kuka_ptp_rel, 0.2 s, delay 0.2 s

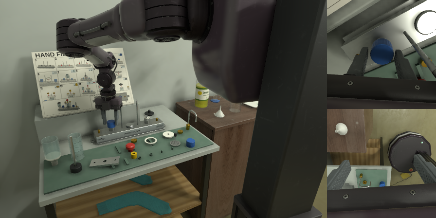R joints 152 58 -146 115 -79 26 -151, 420 -331 362, -1 0 -100, -96 -26 1, 110. L joints 74 45 -98 67 -68 -3 88, 539 334 83, 0 0 -100, -41 -91 0, 45. Torso joints 841. Camera -404 382 531, 88 -28 -39, -31 -95 1

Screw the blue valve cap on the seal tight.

L: PTP_REL {A1 -0.06, A2 -0.16, A3 0.01, A4 -0.14, A5 0.00, A6 0.05, A7 0.17}
L: GRIP(31.4)
